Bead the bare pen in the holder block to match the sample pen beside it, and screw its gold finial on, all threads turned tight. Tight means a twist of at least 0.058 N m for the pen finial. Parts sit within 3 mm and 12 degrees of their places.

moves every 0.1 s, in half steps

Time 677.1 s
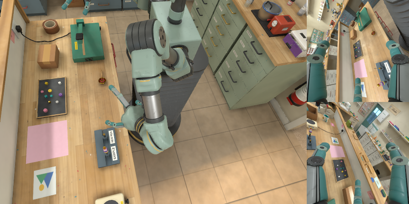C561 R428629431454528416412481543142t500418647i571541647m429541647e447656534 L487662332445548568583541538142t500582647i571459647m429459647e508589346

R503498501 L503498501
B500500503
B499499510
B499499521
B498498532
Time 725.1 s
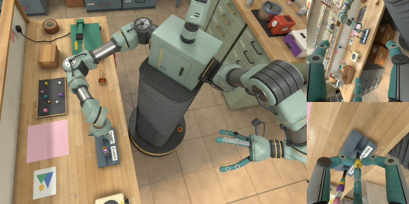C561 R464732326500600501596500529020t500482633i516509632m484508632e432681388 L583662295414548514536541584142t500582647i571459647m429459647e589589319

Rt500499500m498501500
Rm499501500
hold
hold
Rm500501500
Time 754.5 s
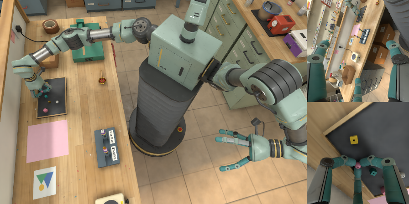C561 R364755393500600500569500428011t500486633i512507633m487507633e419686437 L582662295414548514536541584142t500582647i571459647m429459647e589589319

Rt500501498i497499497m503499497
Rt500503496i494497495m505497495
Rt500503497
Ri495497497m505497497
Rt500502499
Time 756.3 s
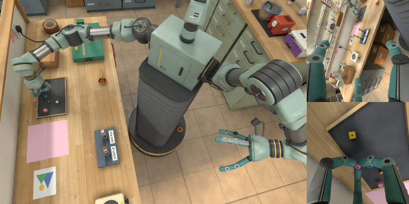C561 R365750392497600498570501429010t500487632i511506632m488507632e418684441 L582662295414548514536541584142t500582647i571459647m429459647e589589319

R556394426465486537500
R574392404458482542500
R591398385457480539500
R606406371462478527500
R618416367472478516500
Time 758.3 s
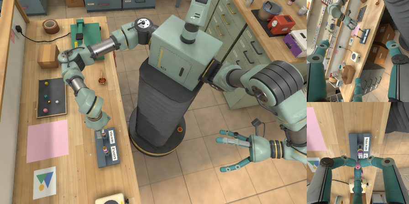C561 R463714326499600499596500472010t500487632i511506632m488506632e429671388 L583662295414548514536541584142t500582647i571459647m429459647e589589319

hold
hold
hold
hold
hold
hold
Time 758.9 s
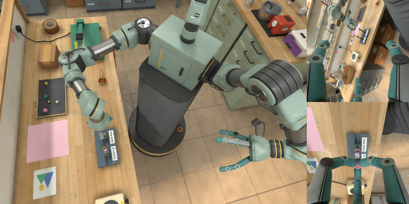C561 R464714326500600500596500472010t500487632i511506632m488506632e431670386 L583662295414548514536541584142t500582647i571459647m429459647e589589319

hold
R498498505
hold
hold
R499498503
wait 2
R499500503
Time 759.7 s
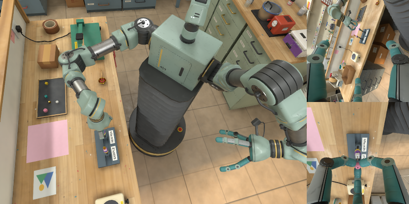C561 R464714326500600500596500472010t500487632i511506632m488506632e431670386 L583662295414548514536541584142t500582647i571459647m429459647e589589319

R499504503
R500508504
R500510504
R500512504
R499512503
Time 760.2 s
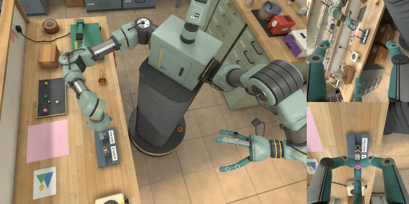C561 R464716326500600500596500472010t500487632i511506632m488506632e431672386 L582662295414548514536541584142t500582647i571459647m429459647e589589319

R499512503
R499512503
R500512504
R500512504
R502512504
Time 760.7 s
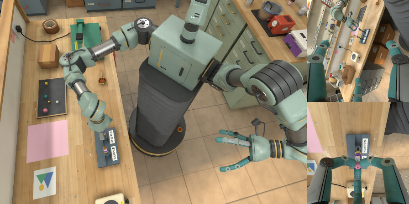C561 R464719326500600500596500472010t500487632i511506632m488506632e431673387 L583662295414548514536541584142t500582647i571459647m429459647e589589319

R501510502
R501510502
R501510502
R499512503
R499512503
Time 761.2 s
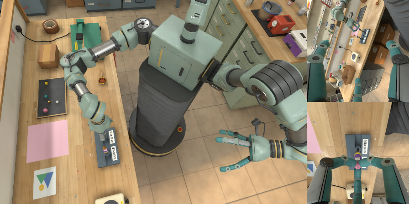C561 R464722326500600500596500472010t500487632i511506632m488506632e431675387 L583662295414548514536541584142t500582647i571459647m429459647e589589319

R499510503t500501500i498499499m503498499
Rt500499500i499500500m501500500
Rt500498500i501501500m499501500
Rt500498500i502501500m498501500
hold
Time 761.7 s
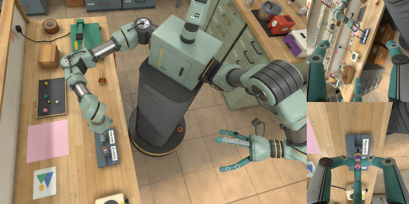C561 R464723326500600500596500472014t500485632i512507632m486507633e431676387 L583662295414548514536541584142t500582647i571459647m429459647e589589319

Rt500499500
Ri502501500
Rt500499500m500501500
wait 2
R502476504500496500500t500497500i502501500m498501500
R497458504497494499500t500499500i501501500m499501500
R480442505491488500500
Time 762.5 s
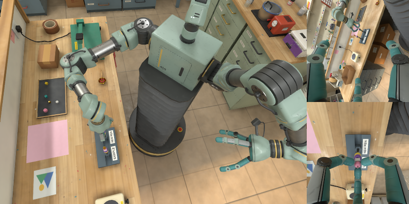C561 R464721326500600500596500473019t500482632i515509632m485509633e431675387 L582662295414548514536541584142t500582647i571459647m429459647e589589319

R453444509481484502500
R407458518465476506500
R364476530451470513500
R332494543443466521500e437542673
R320512556445464529500e449550685
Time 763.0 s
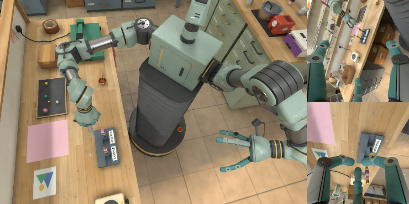C561 R447714328497598478599501488019t500482632i515509632m485509633e422674404 L583662295413548514536541584142t500582647i571459647m429459647e589589319

R321524567461464534500e466542672
R325534576478464537500
R333544585495466536500
R339552594505468533500
R348562604514468529500
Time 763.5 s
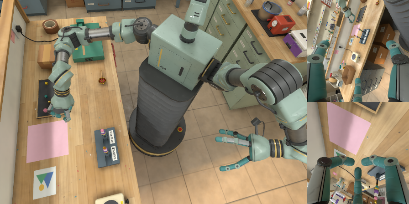C561 R413721342484591461597521510019t500482632i515509632m485509633e417679434 L582662295414548514536541584142t500582647i571459647m429459647e589589319

R357568614522466523500
R368576622538464510500
R378582624551464495500
R393586618557464484500
R411588605555466476500
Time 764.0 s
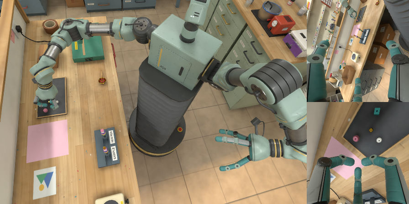C561 R388736364486597480591520537019t500482632i515509632m485509633e417677443 L582662296414548514536541584142t500582647i571459647m429459647e589589319

R436578584544470476500
R459564562531478481500
R478538537516486488500
hold
hold
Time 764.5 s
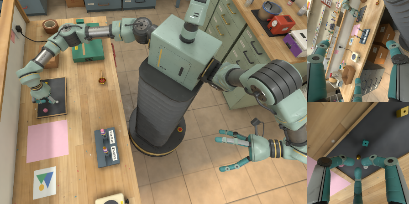C561 R379748376500600499585501552019t500482632i515509632m485509633e417678436 L582662295414548514536541584142t500582647i571459647m429459647e589589319

hold
hold
R503498501
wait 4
R504496500
hold
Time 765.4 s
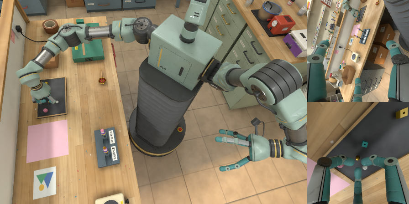C561 R379748377501600499585500552019t500482632i515509632m485509633e417679436 L582662295414548514536541584142t500582647i571459647m429459647e589589319

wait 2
R501508502501500502500
R501518502
R499530503
R501532502
R501530502
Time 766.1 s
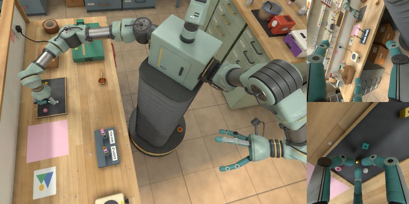C561 R379752377500600500585500552019t500482632i515509632m485509633e418680435 L582662295414548514536541584142t500582647i571459647m429459647e589589319

R503524501
R503514501
R503506501
hold
Rt500504500i497498500m504498500
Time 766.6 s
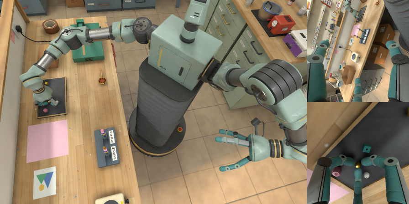C561 R379755377500600500585500552019t500482632i515509632m485509633e418682434 L582662295414548514536541584142t500582647i571459647m429459647e589589319

Rt500505500i496497500m504497500
Rm504497500
Rt500504500i496497500m504497500
Rt500504500i496498500m505497500
Rt500500499i499499499m502499499
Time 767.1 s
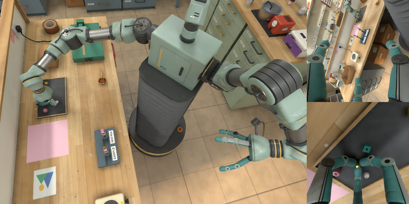C561 R379755377500600500585500552009t500488633i511506633m489506633e418682434 L582662295414548514536541584142t500582647i571459647m429459647e589589319

Rt500501498i496498496m504498496
hold
Rt500502498
Ri497499498
Rm503498498
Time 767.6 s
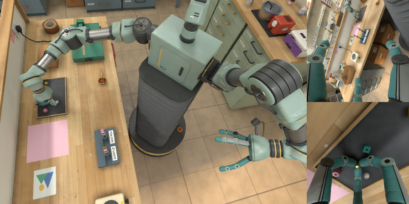C561 R379756377500600500585500552008t500487631i511506632m490506632e418682434 L582662295414548514536541584142t500582647i571459647m429459647e589589319

hold
hold
hold
R504478498498494501500
R506458495497484504500
R513432485492460511500
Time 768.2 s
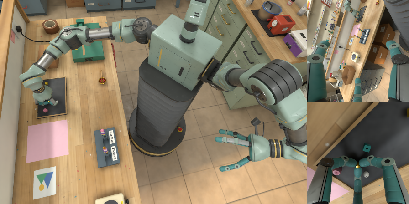C561 R379755377500600500585500553008t500487631i511506632m490506632e418681435 L582662295414548514536541584142t500582647i571459647m429459647e589589319

R522418476485436519500
R531412463480416527500
R540414454478408533500
R549420445478404537500
R554426438480404541500
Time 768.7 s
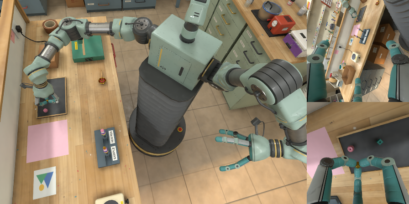C561 R384739369487598485547520586008t500487631i511506632m490506632e417675444 L582662295414548514536541584142t500582647i571459647m429459647e589589319

R561432433482402542500
R566436430487402542500
R572440429494400538500
R576442428502400537500
R582446427508398534500
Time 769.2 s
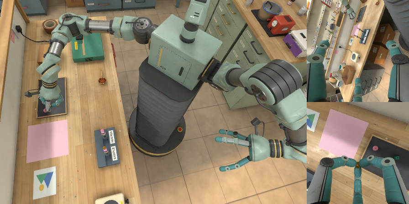C561 R395727356478591466479530593008t500487631i511506632m490506632e417672446 L582662295414548514536541584142t500582647i571459647m429459647e589589319

R585452428514398533500
R591456431516398532500
R595458434516398532500
R599462439516398532500
R603466441514398533500
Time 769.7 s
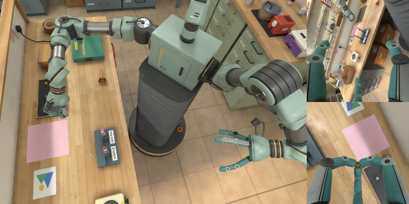C561 R412719342483591461421511560008t500487631i511506632m490506632e416668435 L582662295414548514536541584142t500582647i571459647m429459647e589589319

R604468445516398532500
R607472450517398530500
R607476455524398526500
R610480460528400522500
R609482463536400518500
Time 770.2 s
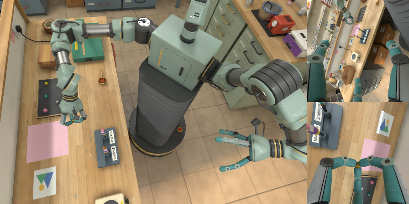C561 R432714332491593464401490498008t500487631i511506632m490506632e417661421 L582662295414548514536541584142t500582647i571459647m429459647e589589319

R609486467539402517500
R609490472542400513500
R609494476543402510500
R605496483539406508500
R596500487534412506500
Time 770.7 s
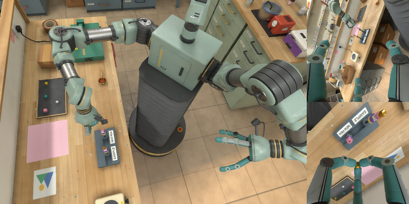C561 R452713327499599487424491436008t500487631i511506632m490506632e424651399 L582662295414548514536541584142t500582647i571459647m429459647e589589319

R579502493526428503500
R559504498518444500500
R536502500511466499500
R519500502
hold
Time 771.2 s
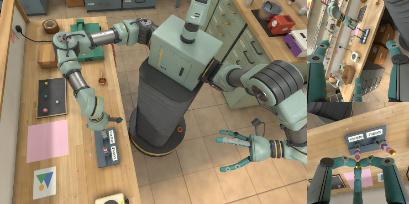C561 R464714326500600499450500413008t500487631i511506632m490506632e431647388 L583662295414548514536541584142t500582647i571459647m429459647e589589319

hold
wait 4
R497498504
hold
Rt500502499i497498498m503497498
hold
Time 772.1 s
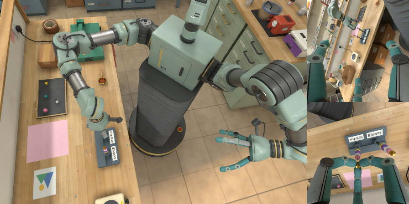C561 R464714326500600500452500412008t500487631i511506632m490506632e431647388 L583662295414548514536541584142t500582647i571459647m429459647e589589319

hold
R502498504
R502502504
R502506504
R500508504
R500510504
